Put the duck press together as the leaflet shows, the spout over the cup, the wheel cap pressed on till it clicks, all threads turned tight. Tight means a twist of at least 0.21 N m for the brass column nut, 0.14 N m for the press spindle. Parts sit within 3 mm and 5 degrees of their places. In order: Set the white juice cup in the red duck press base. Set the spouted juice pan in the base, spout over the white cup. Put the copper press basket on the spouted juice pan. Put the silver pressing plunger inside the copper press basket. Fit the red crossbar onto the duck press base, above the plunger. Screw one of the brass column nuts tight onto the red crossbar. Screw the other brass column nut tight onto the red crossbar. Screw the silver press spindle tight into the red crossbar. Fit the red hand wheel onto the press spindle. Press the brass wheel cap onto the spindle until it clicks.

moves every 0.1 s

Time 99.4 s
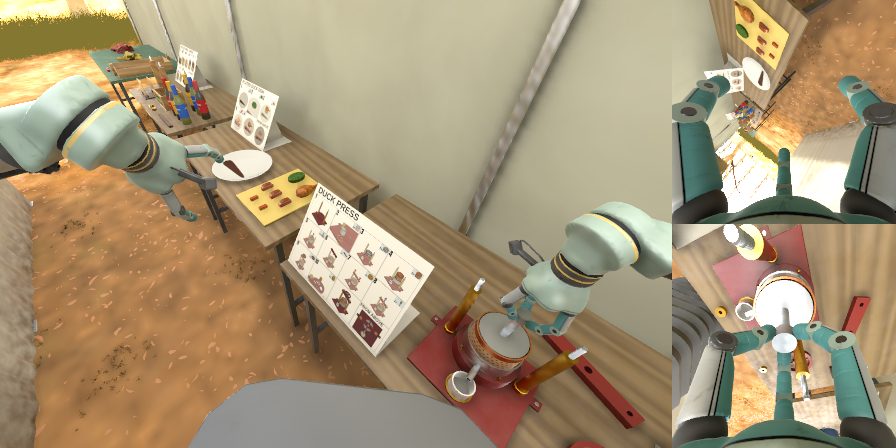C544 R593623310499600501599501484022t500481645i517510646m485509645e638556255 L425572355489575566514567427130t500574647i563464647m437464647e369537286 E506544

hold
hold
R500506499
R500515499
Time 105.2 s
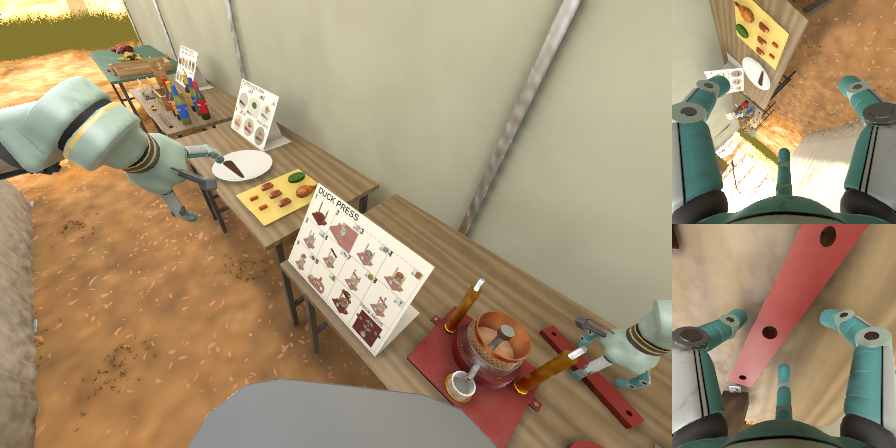C544 R660677302500600500595500533091t500446647i546527647m453527646e636573252 L425572355489575566514567427130t500574647i563464647m437464647e369538286 E506544

hold
Rt500504500i497498500m504498500
Rt500505500i496498500
Rm505498500
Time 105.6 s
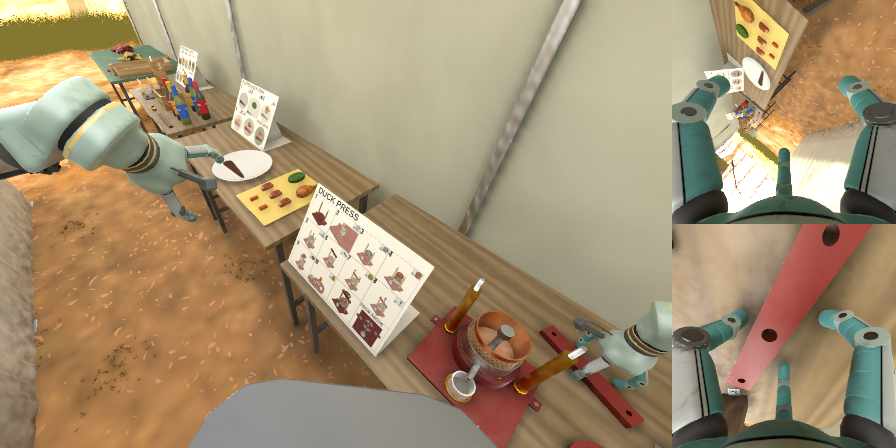C544 R660677302500600500595500533086t500449647i544526647m456526646e636574253 L425572355489575566514567427130t500574647i563464647m437464647e369538286 E506544

Rt500505500i496498500m504497500
Rt500505500i496497500m504497500
Rt500505500i496497500m504497500
Rt500505500i496497500m504498500
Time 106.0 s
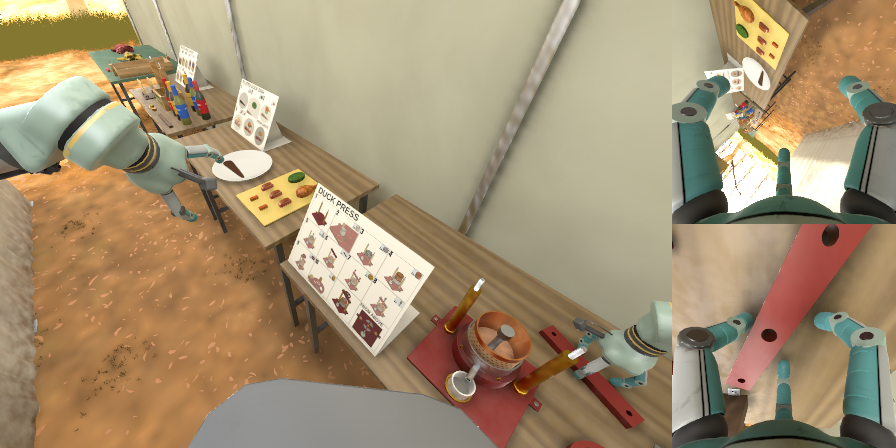C544 R660677302500600500595500533076t500454647i540523647m460523646e636574253 L425572355489575566514567427130t500574647i563464647m437464647e369538286 E506544

Rt500500499i495497500m504498500
Ri495498499m504498500
R500498499t500499500i495497500m504498500
Ri495497500m504498500
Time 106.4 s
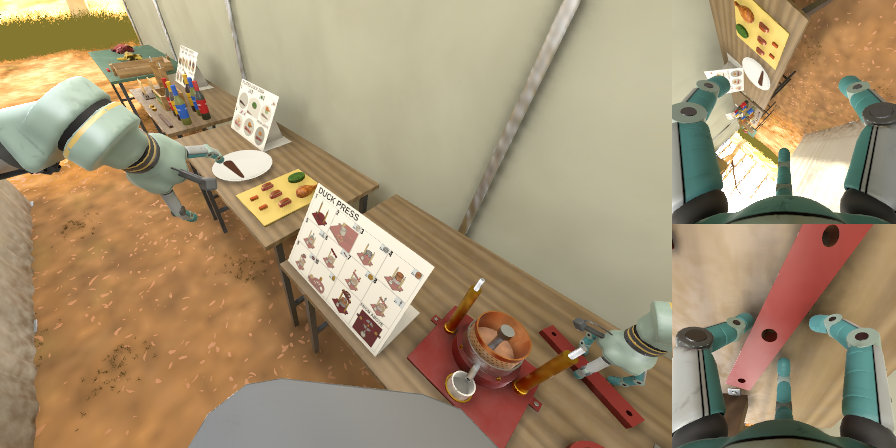C544 R660677302500600500595500533069t500454646i535520647m464520647e636574253 L425572355489575566514567427130t500574647i563464647m437464647e369538286 E506544

Ri496497500m504498500
Ri495497500m504498500
Ri495497500m504498500
Ri495498500m504498500
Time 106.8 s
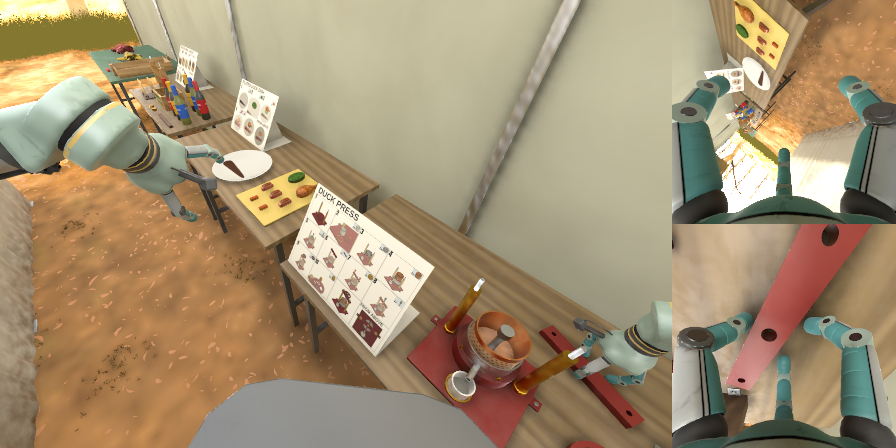C544 R660677302500600500595500533061t500454647i529517647m469518647e636574253 L425572355489575566514567427130t500574647i563464647m437464647e369538286 E506544

Ri495497500m504497500
Ri495497500m504497500
Ri495497500m504498500
Ri495497500m504498500
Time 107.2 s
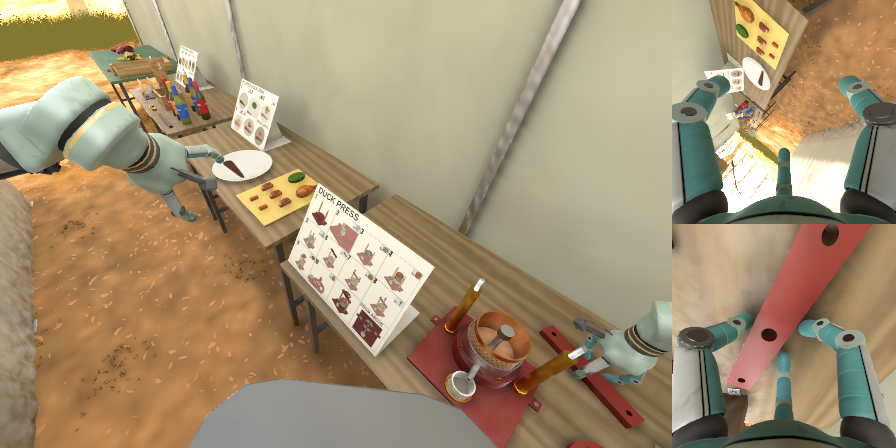C544 R660677302500600500595500533053t500454647i524513647m473515647e636574253 L425572355489575566514567427130t500574647i563464647m437464647e369538286 E506544

Ri495497500m504498500
Ri495497500m504498500
Ri495497500m504498500
Ri495497500m504498500
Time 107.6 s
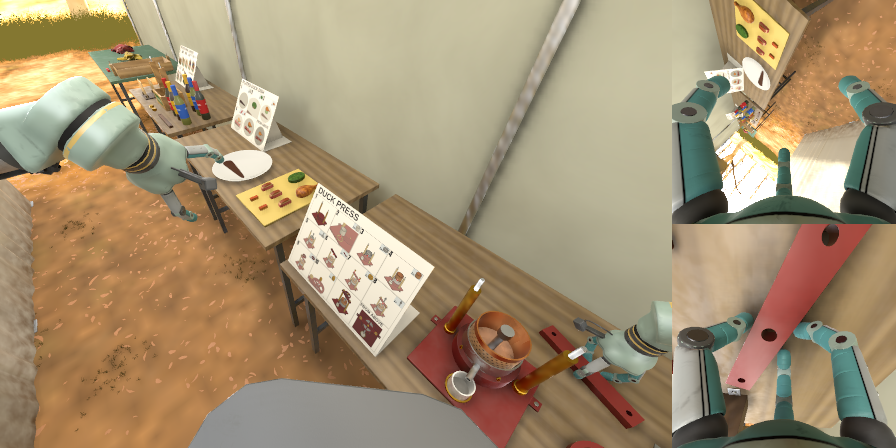C544 R660677302500600500595500533046t500454647i518510647m478513647e636574253 L425572355489575566514567427130t500574647i563464647m437464647e369538286 E506544

Ri495497500m504498500
Ri495497500m504497500
Ri495497500m504497500
Ri494497499m504497500
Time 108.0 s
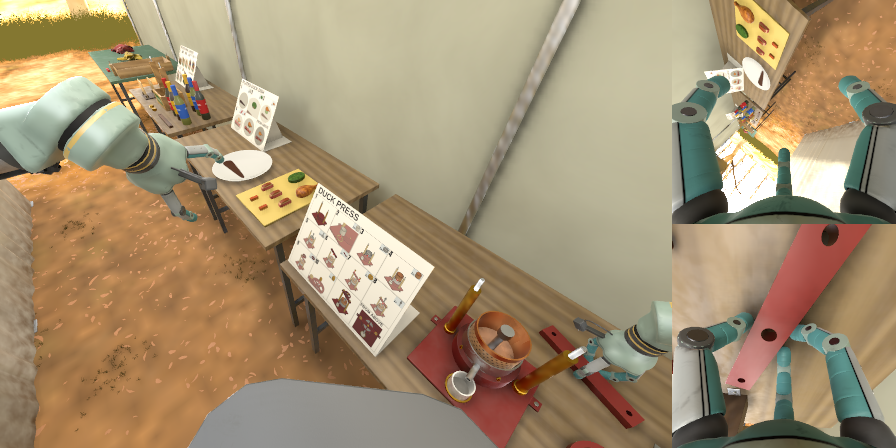C544 R660677302500600500595500533039t500454647i513508647m482510647e636574253 L425572355489575566514567427130t500574647i563464647m437464647e369538286 E506544

Ri494496499m504498500
Ri494496499m505498500
Ri495496499m505498500
Ri494495499m505497500
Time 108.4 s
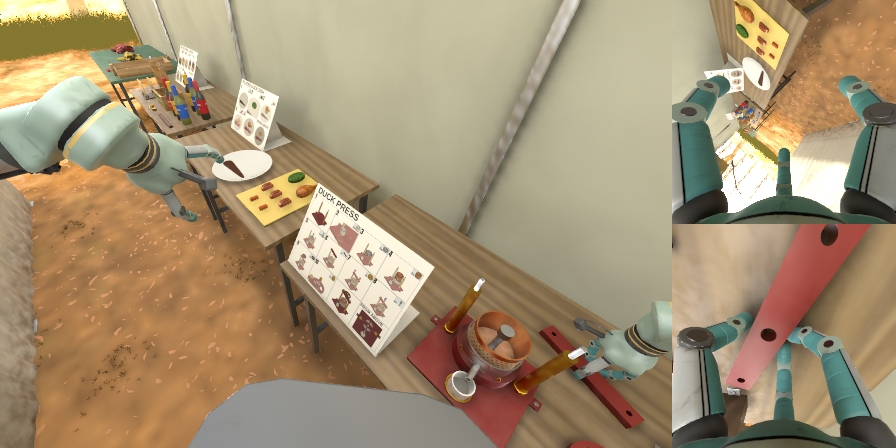C544 R660677302500600500595500533033t500453647i509507648m487508647e636574253 L425572355489575566514567427130t500574647i563464647m437464647e369538286 E506544

Ri499497499m505497500
Rt500506499i492493495m506496496
Rt500518496i481486484m517489487
Rt500529492i471480473m526483477
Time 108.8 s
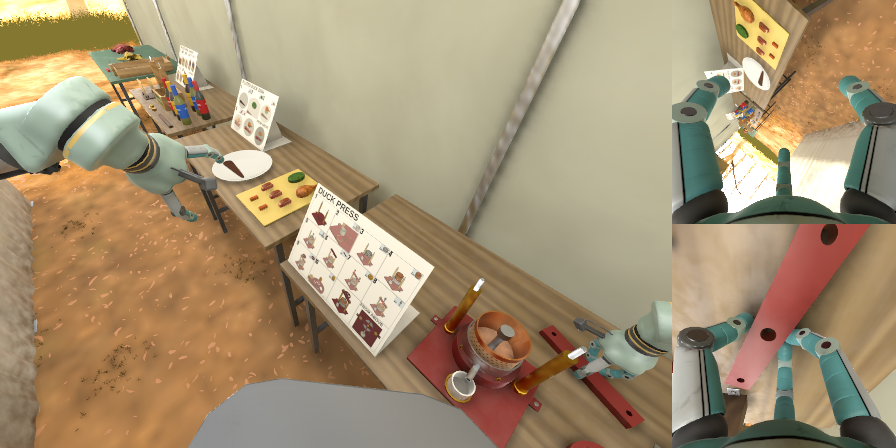C544 R660677302500600500595500533026t500455647i505506646m492506645e636574252 L425572355489575566514567427130t500574647i563464647m437464647e369538286 E506544

Rt500531490i471479471m526483477
Rt500531490i471479473m525483478
Ri472479473m527483476
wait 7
Ri473478474
hold
hold
hold
hold
hold
hold
R498496499
hold
Ri474477474
hold
hold
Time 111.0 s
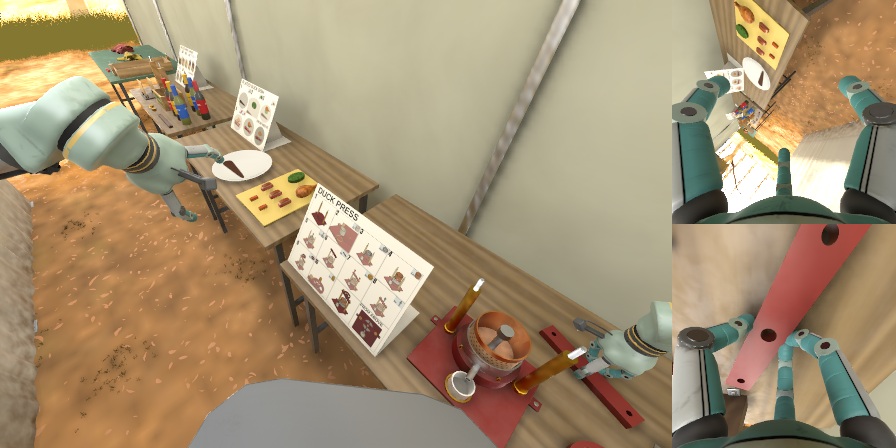C544 R660677302500600500595500533023t500456646i504506646m494506644e636574252 L425572355489575566514567427130t500574647i563464647m437464647e369538286 E506544

R498485499
R497472499
R492454502500499500500
R485441503500497501500
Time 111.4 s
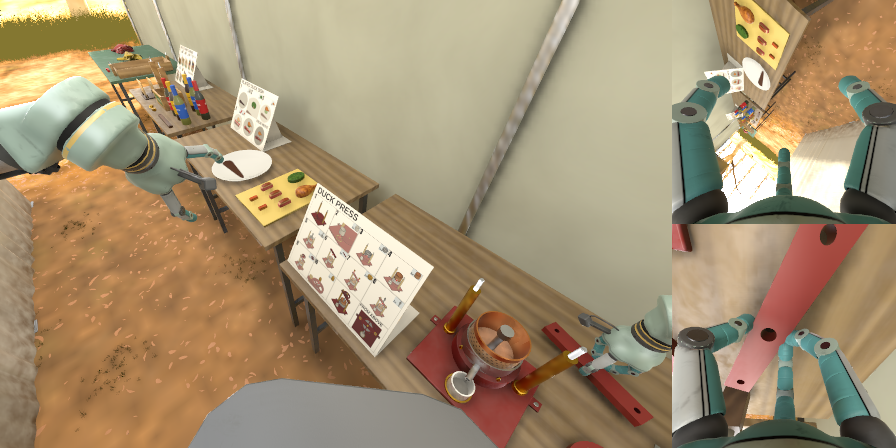C544 R658669302500600500594500533023t500456646i504505646m495506644e637569249 L425572355489575566514567427130t500574647i563464647m437464647e368538286 E506544

R475430505500495501500
R468428506500493501500
R462430509500492500500
R459435510500491501500
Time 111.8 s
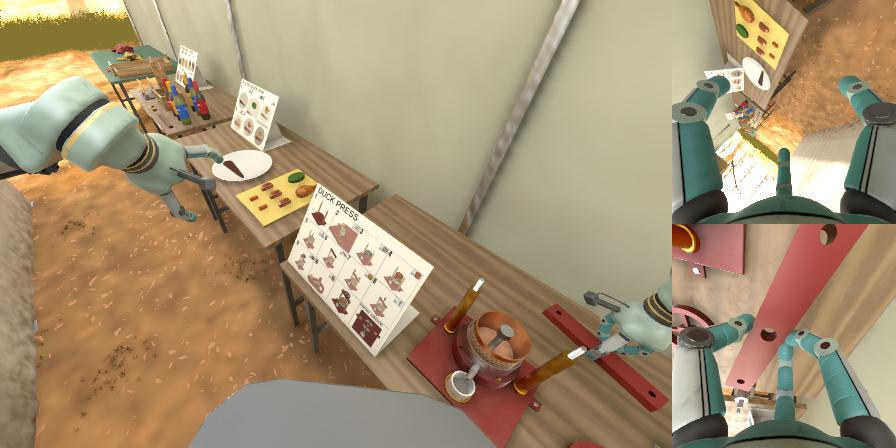C544 R648647305501600500591499541023t500456646i504505646m495506644e641559242 L425572355489575566514567427130t500574647i563464647m437464647e368538286 E506544

R457438511500491501500
R456440511500492501500
R454441511500492501500
R452442512499492501500
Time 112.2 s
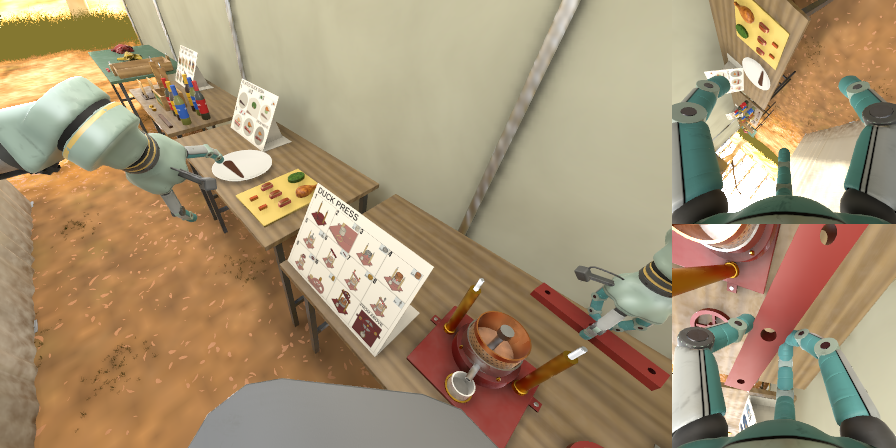C544 R634628309500600501587499550023t500456646i504505646m495506644e642553240 L425572355489575566514567427130t500574647i563464647m437464647e368538286 E506544

R450444512499491501500i474476474
R448446513499492501500e494482524
R446449513500492501500e492481529
R446451513500492501500e490480532
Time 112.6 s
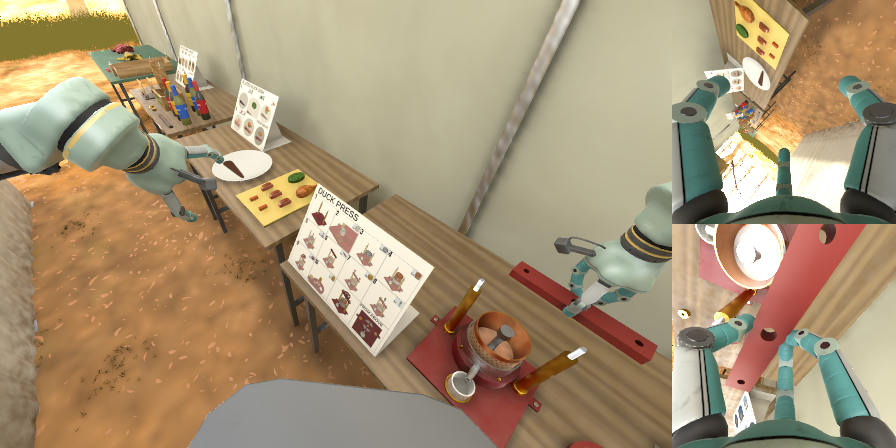C544 R616612314500600501581500558023t500456646i505505646m495506644e640548246 L425572355489575566514567427130t500574647i563464647m437464647e369538286 E506544

R450460511500492500500e489484532
R456470509499493500500e489487530
R470488506e492494522
R483502503e495500514
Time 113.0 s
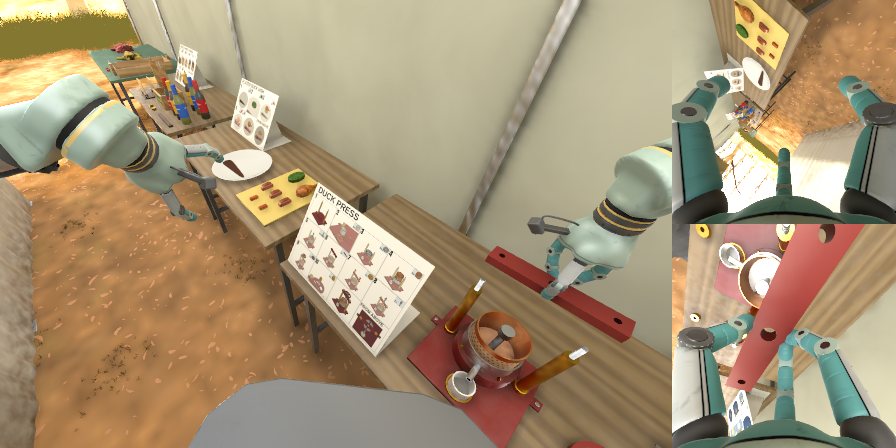C544 R603604318501600500577499564023t500456646i505505646m495505644e638543255 L425571355489575566514567427130t500574647i563464647m437464647e369537286 E506544

R494508500e498505507
R499504498500500501500e499503503
Re499499502
hold
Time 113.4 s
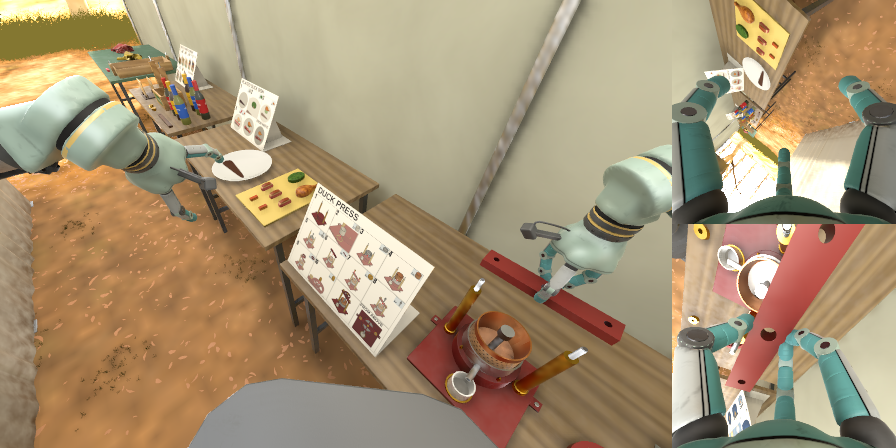C544 R602607318500600501577499564023t500456646i505505646m495506644e637544256 L425571355489575566514567427130t500574647i563464647m437464647e369537286 E506544

R498494498499500501500
hold
R498494499
hold
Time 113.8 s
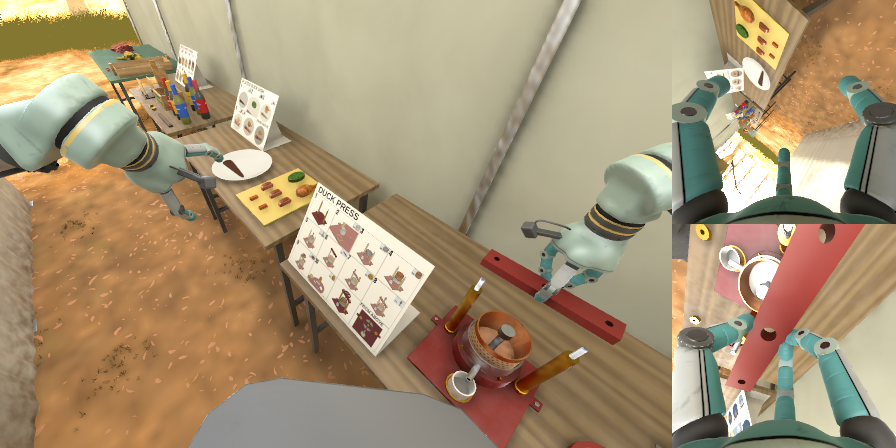C544 R602606318500600500577500564023t500456646i505505646m495506644e637544256 L425571355489575566514567427130t500574647i563464647m437464647e369537286 E506544

R499495499500500501500
hold
R499495498
hold
hold
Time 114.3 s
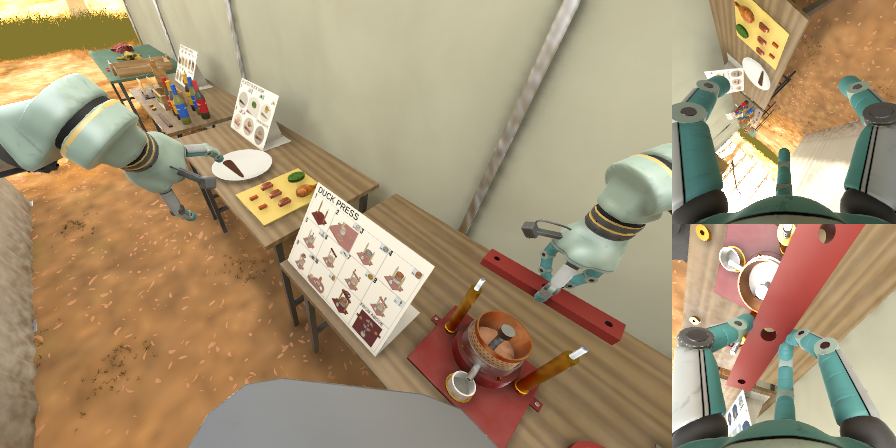C544 R602606318500600500577500564023t500456646i505505646m495506644e637544256 L425571355489575566514567427130t500574647i563464647m437464647e369537286 E506544

hold
Ri474476474m525483477
hold
R499496498
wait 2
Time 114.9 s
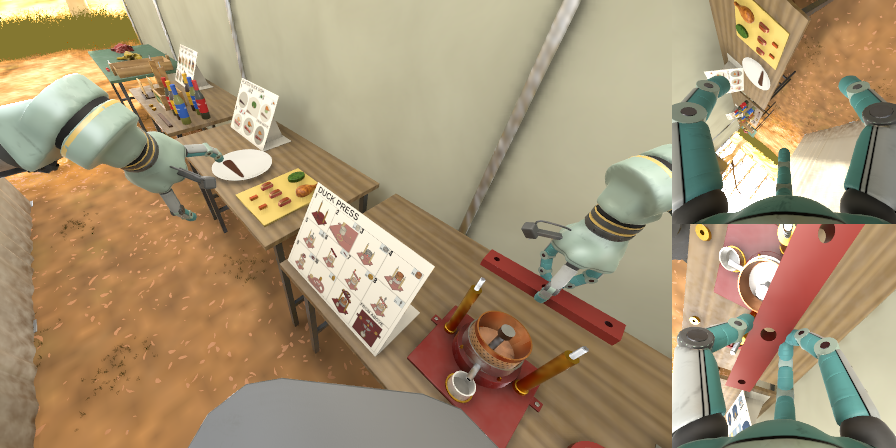C544 R602607318500600500577500564023t500456646i505505646m495505644e637544256 L425571355489575566514567427130t500574647i563464647m437464647e369537286 E506544

hold
hold
R492496493501500500500
R486498487502501500500
R482501483503501499500
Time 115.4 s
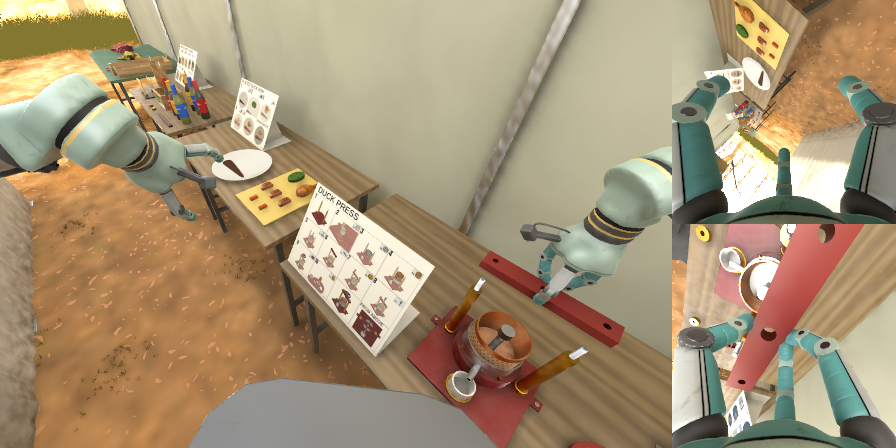C544 R601607316500600501577499564023t500456646i505505646m495506644e638545255 L425571355489575566514567427130t500574647i563464647m437464647e369537286 E506544

R484503484
R489506489
R495507494
R498508498500500501500
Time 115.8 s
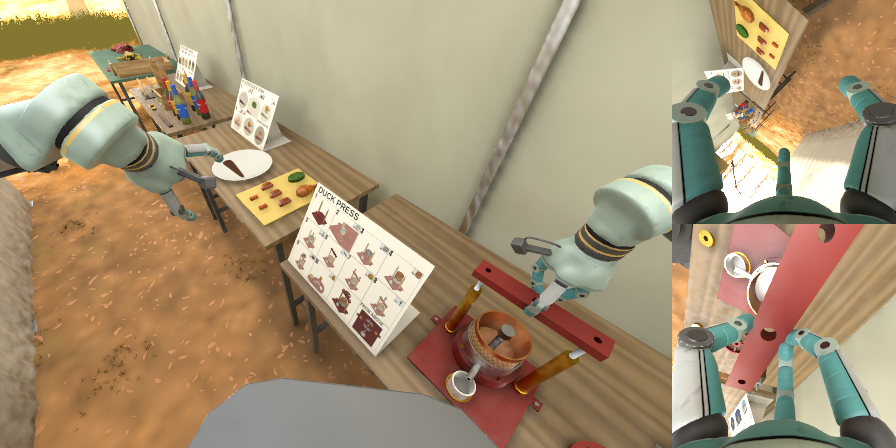C544 R597610313501600504577497563023t500456646i505505646m496505643e638546254 L425571355489575566514567427130t500574647i563464647m437464647e369537286 E506544

R499508499
R499504499i475475474
hold
hold
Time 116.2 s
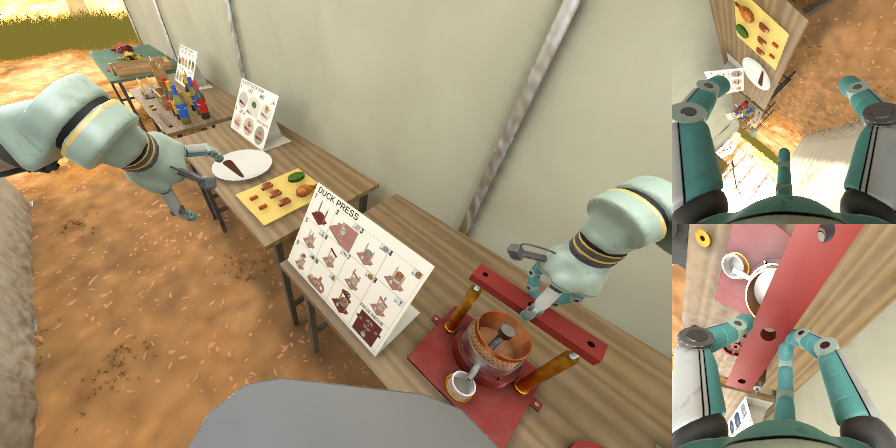C544 R597614313501600504577497563023t500455646i505505647m496505643e638548254 L425571355489575566514567427130t500574647i563464647m437464647e369537286 E506544

hold
hold
R499501498
R499507498
R499514499
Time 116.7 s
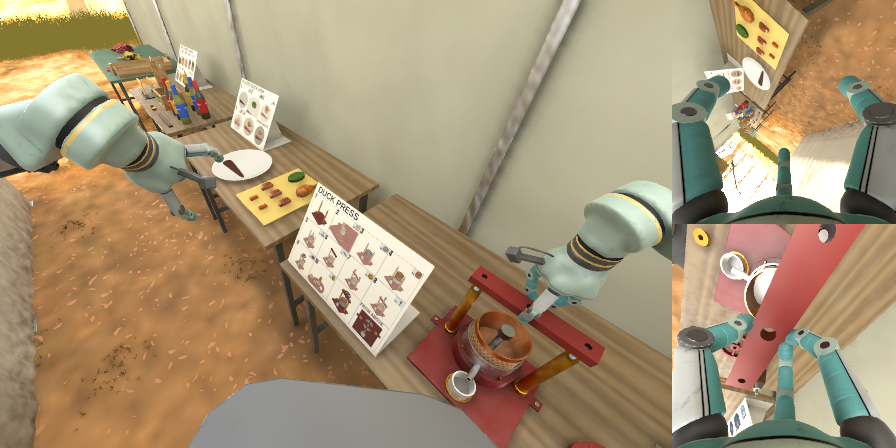C544 R597616313501600504577497563023t500455646i505505646m496505643e638548254 L425571355489575566514567427130t500574647i563464647m437464647e369537286 E506544

R498516499
R498514499
R498510498
hold
